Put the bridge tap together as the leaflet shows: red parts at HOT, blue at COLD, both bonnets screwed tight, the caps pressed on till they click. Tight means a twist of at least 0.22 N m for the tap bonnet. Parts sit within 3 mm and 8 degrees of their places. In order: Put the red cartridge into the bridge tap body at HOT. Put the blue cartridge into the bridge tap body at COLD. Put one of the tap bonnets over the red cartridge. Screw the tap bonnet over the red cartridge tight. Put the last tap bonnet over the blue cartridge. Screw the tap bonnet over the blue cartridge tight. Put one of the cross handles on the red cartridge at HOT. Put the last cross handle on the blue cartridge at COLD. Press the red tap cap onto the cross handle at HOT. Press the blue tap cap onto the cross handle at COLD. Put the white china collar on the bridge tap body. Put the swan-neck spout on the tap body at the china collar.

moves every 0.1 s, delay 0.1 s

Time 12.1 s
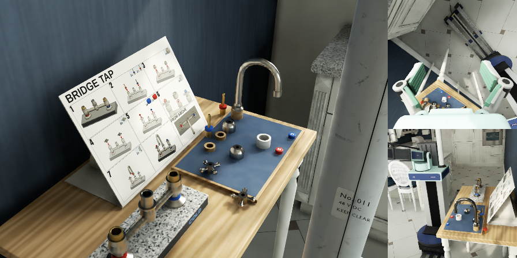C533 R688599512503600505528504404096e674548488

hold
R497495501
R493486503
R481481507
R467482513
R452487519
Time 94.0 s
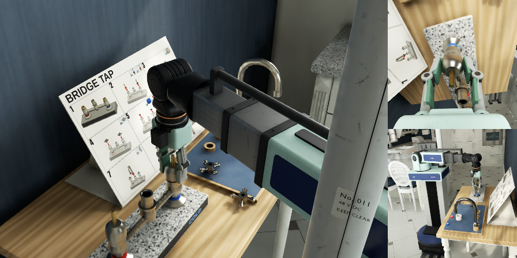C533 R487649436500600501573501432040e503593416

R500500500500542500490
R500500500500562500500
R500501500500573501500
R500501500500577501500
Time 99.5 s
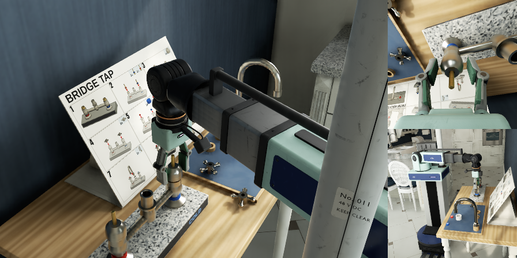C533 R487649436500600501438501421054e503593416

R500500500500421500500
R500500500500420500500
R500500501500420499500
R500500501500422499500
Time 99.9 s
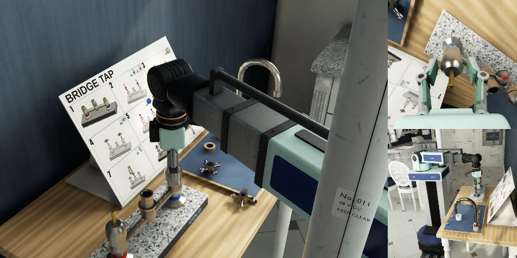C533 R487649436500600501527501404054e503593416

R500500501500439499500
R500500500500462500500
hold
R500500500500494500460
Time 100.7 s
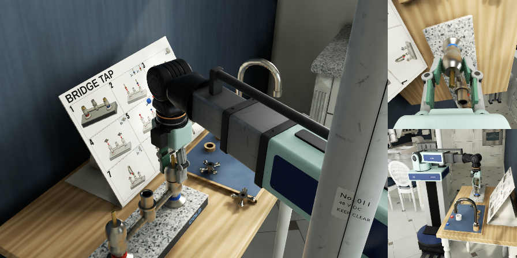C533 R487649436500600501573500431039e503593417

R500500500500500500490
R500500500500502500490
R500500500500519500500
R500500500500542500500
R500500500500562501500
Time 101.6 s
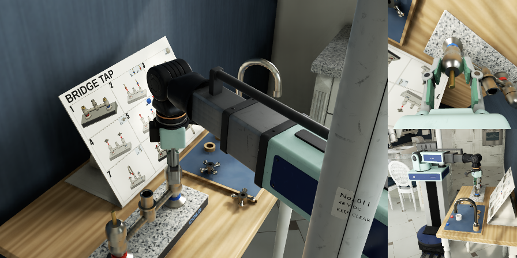C533 R487649436500600500499500400039e503593417

R500500499500579501500
R500500499500579501500
R499500499500579501500
R499500499500580501500
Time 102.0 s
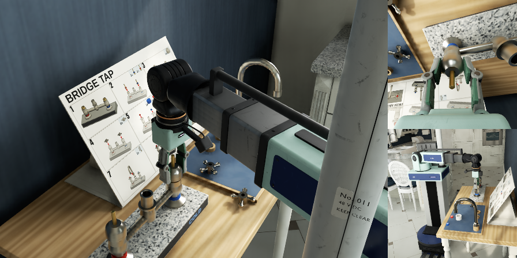C533 R487649436500600501419500441039e503593416

R499500499500580501500
R499500500500580501500
R499500500500579501500
R499500500500579501500
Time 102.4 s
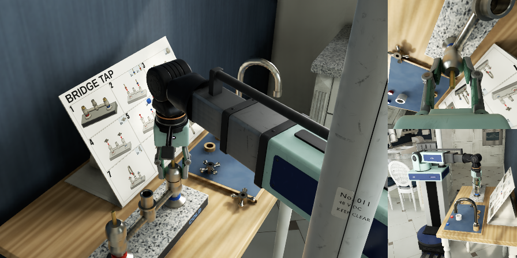C533 R487650436500600501400500510039e503593416

R499500500500579501500
R499500500500579501500
R499500500501580502500
R499500500501580502500
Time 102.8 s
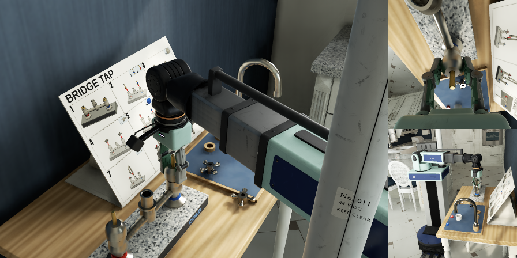C533 R487650436501600500440500580039e502593417

R499500500501580501500
R499500500501579501500
R499500500501578501500
R499500500501561501500
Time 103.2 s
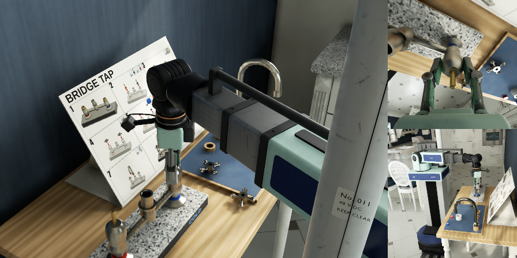C533 R487650436500600500529500596039e503593417

hold
R499500500501518500500
hold
hold
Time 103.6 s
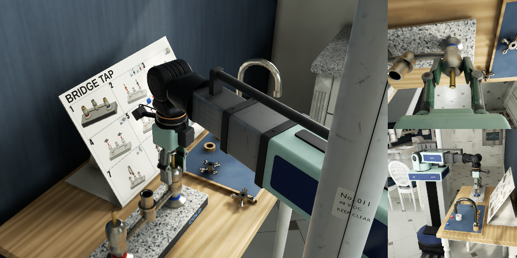C533 R487650436500600500558500581039e503593417

hold
hold
R499500500501499500515
R499500500501499500514
hold
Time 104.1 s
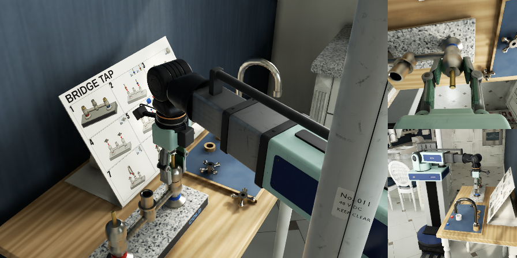C533 R487650436500600500559500581039e503593417

hold
R500500500500498500500
R500500500500481500500
R500500500500459500500
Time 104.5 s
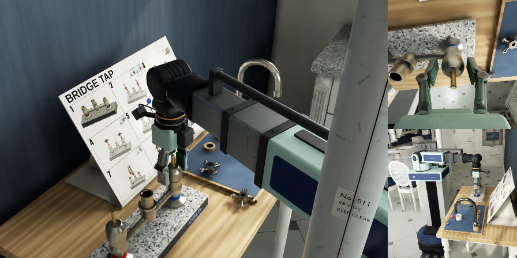C533 R487650436500600501558499581053e503593416

R500500500500439500500
R500500500500427499500
R500500500500423499500
R500500500500421499500
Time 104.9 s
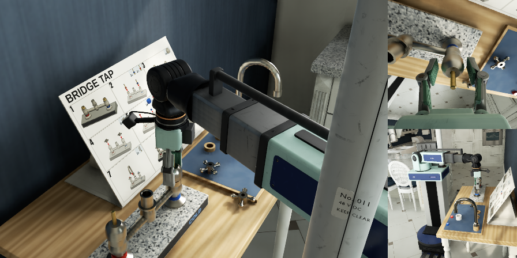C533 R487650436500600501512499599053e503593416

R500500500500421499500
R500500500500421500500
R500500500500421500500
R500500500500420500500
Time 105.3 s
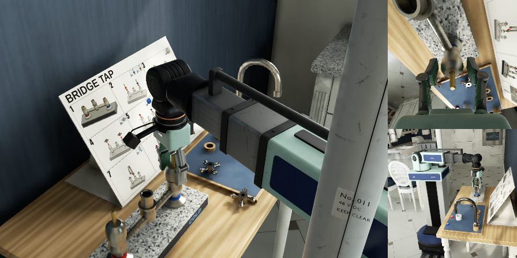C533 R487650436500600501427499569053e503593416

R500500500500420499500
R500500499500420499500
R501500499500421499500
R501500500500421499500
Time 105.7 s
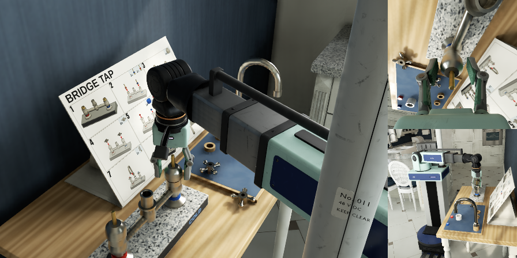C533 R487650436500600501400500503053e503593416

R501500500500421499500
R500500500500420500500
R500500500500420500500
R500500500500420500500
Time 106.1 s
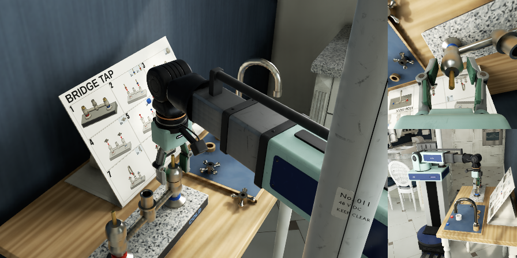C533 R487650436500600501439500421053e503593416

R500500501500421499500
R500500501501421499500
R500500501501421499500
R500500500500422500500
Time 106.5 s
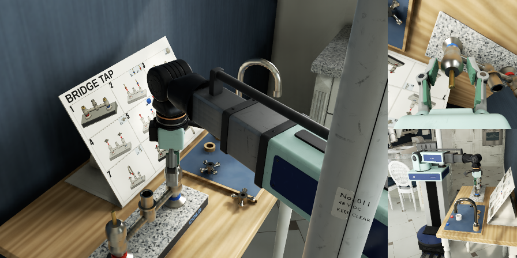C533 R487650436500600501517501402053e503593416

R500500500500439500500
R500500500500462500500
R500500500500482500500
R500500500500493500460
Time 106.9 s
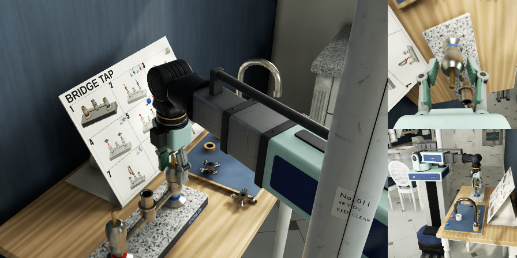C533 R487650436500600501571501429053e503593417

R500500500500498500460
R500500500500500500460
hold
R500500500500500500460
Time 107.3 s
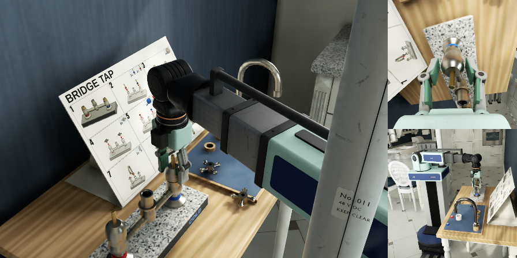C533 R487650436500600501573501432040e503593417

hold
R500500500500501500500
R500500500500519500500
R500500500500542500500
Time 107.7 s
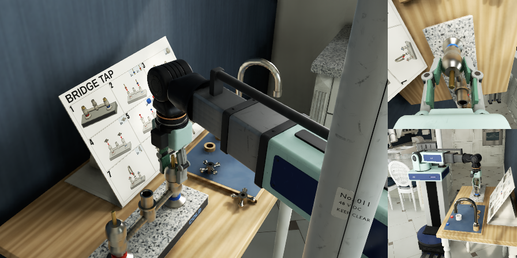C533 R487650436500600501573501431040e503593417

R500500500500562500500
R500500500500573500500
R500501500500577501500
R500501500500579501500
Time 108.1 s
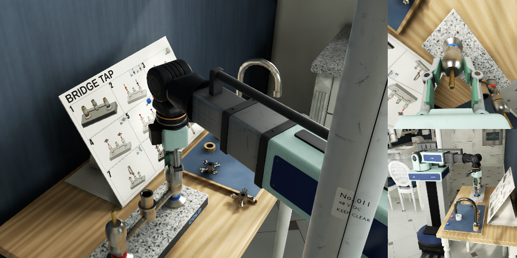C533 R487650436500600501521501402040e503593416

R500501499500579501500
R500501499500580501500
R500501499500580501500
R499501499500580501500
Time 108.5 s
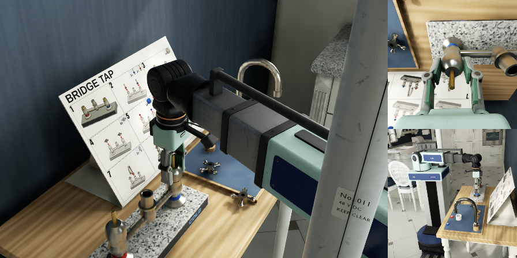C533 R487650436500600501433501425040e503593416

R499501499500580501500
R499501499499580501500
R499501500500580501500
R499501500500579502500
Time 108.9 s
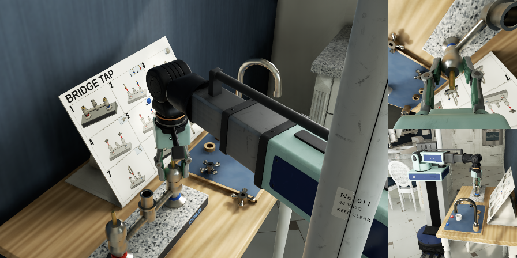C533 R487650436501600501400501500040e502593416

R499501500500579502500
R499500500500579502500
R499500500500580502500
R499500500501580502500
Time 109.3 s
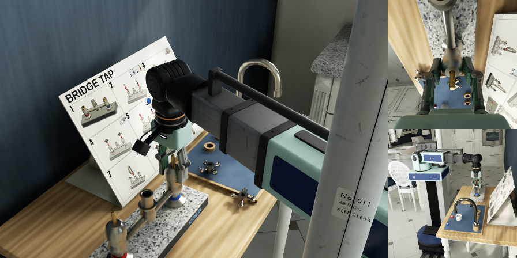C533 R487650436501600500432500573040e502594417

R499500500501574501500
R499500500501567501500
R499500500501560501500
R499500500501556501500
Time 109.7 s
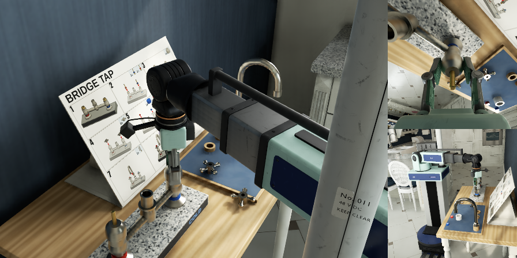C533 R487650436501600500492500600040e503594417

R499500500501543501500
hold
hold
hold
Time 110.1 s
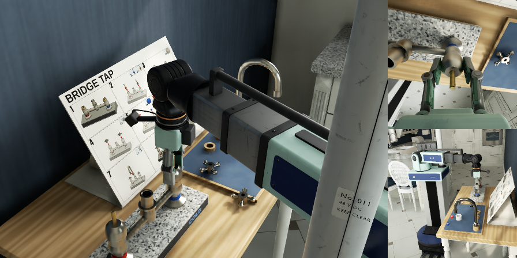C533 R487650436500600500533500594040e503594417

R500500500500499500500
hold
hold
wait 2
R500500500500498500516
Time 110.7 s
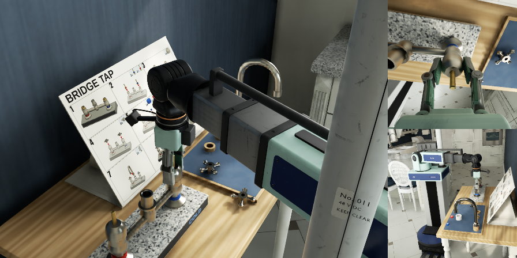C533 R487650436500600500534500594040e503594417

hold
hold
hold
R500496500
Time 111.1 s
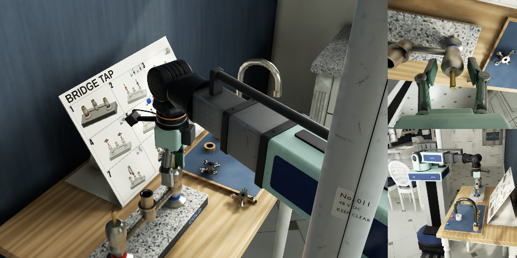C533 R487650436500600500533500594056e503594417

R500487500
R500475500
R500462500
R502452501501499501500
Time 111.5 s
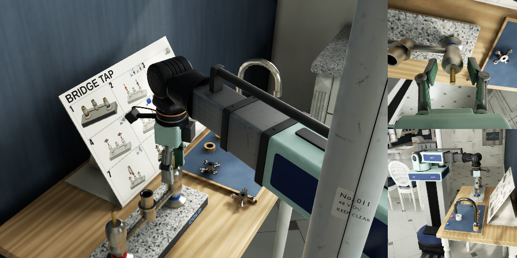C533 R487646436500600500533500595056e503589417

R509444501502499501500
R520446502504498502515
R537459504504498502500
R552478506505498502500
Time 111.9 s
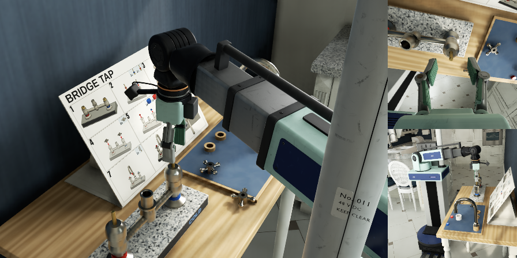C533 R490630437498600503531498595057e508575416

R562499507505497502500
R565514507505497502500
R565524506505497502500
R562532506505498502500
